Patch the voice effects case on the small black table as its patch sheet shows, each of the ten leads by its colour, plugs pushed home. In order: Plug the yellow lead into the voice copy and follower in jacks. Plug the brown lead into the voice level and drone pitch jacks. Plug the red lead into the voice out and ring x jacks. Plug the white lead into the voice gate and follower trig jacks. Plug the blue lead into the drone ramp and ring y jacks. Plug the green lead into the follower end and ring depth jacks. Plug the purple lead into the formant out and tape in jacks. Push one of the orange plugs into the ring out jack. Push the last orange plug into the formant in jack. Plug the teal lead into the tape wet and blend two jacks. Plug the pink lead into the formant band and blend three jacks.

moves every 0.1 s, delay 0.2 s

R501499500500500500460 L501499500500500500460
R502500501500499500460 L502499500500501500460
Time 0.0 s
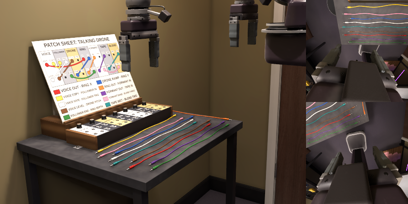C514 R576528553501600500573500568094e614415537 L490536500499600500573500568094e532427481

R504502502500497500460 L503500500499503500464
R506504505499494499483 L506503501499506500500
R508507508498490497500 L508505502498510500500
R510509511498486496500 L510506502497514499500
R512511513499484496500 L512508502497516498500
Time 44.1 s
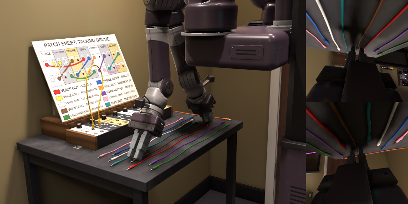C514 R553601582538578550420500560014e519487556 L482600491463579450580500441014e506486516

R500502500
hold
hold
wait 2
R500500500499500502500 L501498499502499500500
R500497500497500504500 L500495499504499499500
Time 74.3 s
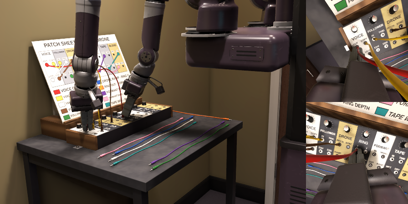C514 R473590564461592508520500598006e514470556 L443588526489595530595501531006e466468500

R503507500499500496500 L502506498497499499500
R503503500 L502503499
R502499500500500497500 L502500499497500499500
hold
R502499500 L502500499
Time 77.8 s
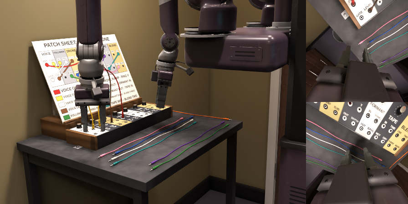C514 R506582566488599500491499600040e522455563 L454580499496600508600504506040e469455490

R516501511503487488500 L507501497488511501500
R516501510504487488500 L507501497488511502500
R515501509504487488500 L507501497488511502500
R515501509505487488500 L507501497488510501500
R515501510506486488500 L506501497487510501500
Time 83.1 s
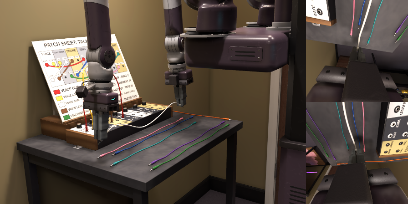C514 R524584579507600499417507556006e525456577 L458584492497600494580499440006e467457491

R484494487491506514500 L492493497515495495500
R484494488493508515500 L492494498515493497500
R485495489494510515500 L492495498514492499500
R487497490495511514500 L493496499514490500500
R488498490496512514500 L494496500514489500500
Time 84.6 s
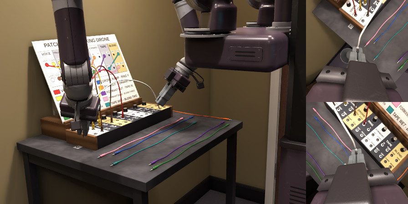C514 R503579562436576494472484595006e527468572 L448578490486579560598519498006e461465456

R492499491493514509500 L501499503510486497500
R491500490492513509500 L501499504510486496500
R487500487492511508500 L503499506510487496500
R482499481494508506500 L504499508509489496500
R475499477496505504500 L507499514508491496500
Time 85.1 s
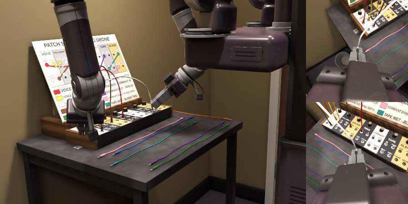C514 R497579557424565504500495600006e522477559 L448578492474568569596510526006e460471452

R469500476 L511499521507493497500
R466500481 L512500528504495498500
R463499489499500500500 L513500535
R462500496 L509500538
R462501500 L502502537
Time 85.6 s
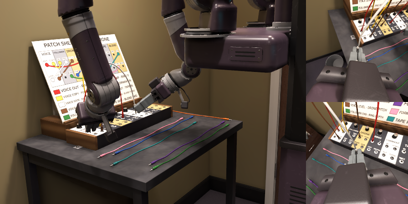C514 R480580546421561506507500600006e518476543 L452578503469562572592500540006e460475463

R465502501 L496504531
R471503501 L493505523
R480505501 L494506515
R490506501 L498507508
R497506501 L500506504
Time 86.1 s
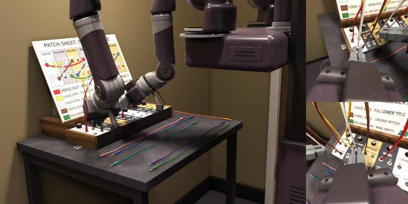C514 R461582546421561505507501600006e515478543 L451581520469561572592500540006e461478480

R501505501 L501504501
L501501500
R501500500 L501500500
hold
hold
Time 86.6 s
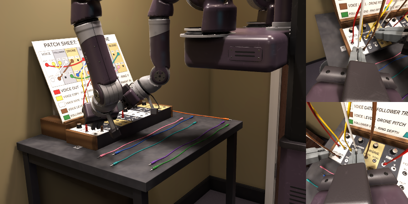C514 R459585546421561505507500600006e515481543 L450583522469561572592500540006e461480481

hold
hold
hold
R501503501 L502502500
R501506502 L502504500500500501500
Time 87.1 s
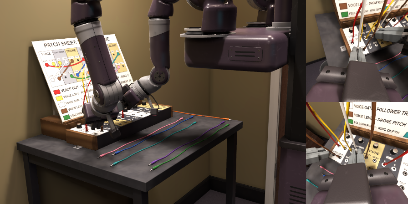C514 R459585546421561505507500600006e515481543 L450584522469561572592500540006e461480481

R501506502 L502505500
R500504501 L502504500
R501502501 L502501501
R501501501
R500501501 L501499502
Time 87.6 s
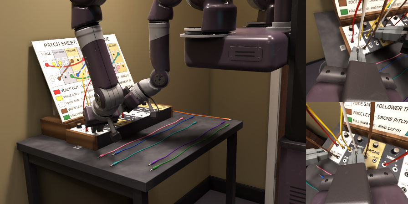C514 R458587547420560505507500600006e515484544 L451586522468561572592501540006e461483482

R499501500 L500499502
R500501498 L499499501
R501501497 L498499499
R503501498 L500499497
R505501499 L502499497
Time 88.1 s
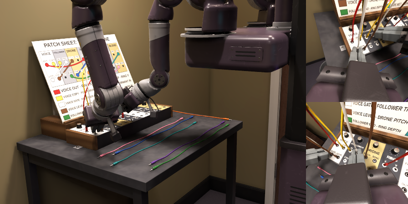C514 R458587547421560506507500600006e515484543 L450586522469561572592500540006e461483481

R505501501500500499500 L503500498
R504501503 L504500499
R502501503 L504500501
R500501503 L503499503
R501502501 L501500502
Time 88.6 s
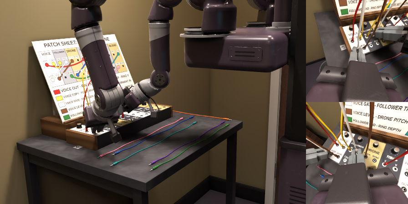C514 R459587547421561505506500600006e515484544 L451586521468561572592501540006e461483481

R501503500 L500502501
R502504499 L500502500500500500500
hold
hold
hold
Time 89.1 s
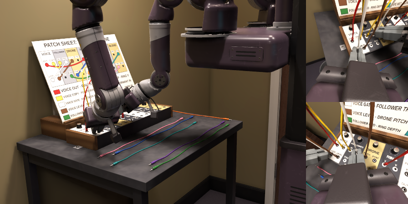C514 R459587547420560506507500600006e515484543 L451587521468561572592501540006e461484481

R502499500
R502494500
R501493500
hold
hold
hold
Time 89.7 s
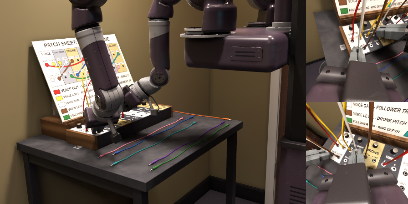C514 R459586547421561505507500600006e515482543 L451587521468561572592501540006e461484481

hold
R501501500
R500502500
R499503500500500501500
R500503500
hold
R501500499
